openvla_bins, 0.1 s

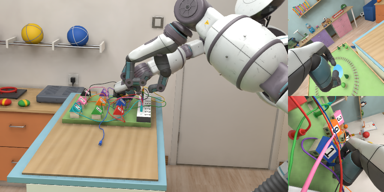R -108 19 2106, 8 60 80, -98 -11 18, 0, tips 23 47 132, 28 68 135, 9 55 85. L 0 -9 1025, -5 96 29, 99 7 -7, 7, tips 24 -38 133, 26 -78 135, 8 -54 93. Base. Camera 688, 5 -96 -28

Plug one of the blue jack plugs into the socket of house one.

128 125 127 128 128 128 0 127 126 128 127 130 129 128 128 128 128 128 128 128 128 128 16 128 128 128 128 128 128 128 128 128 128 128 128
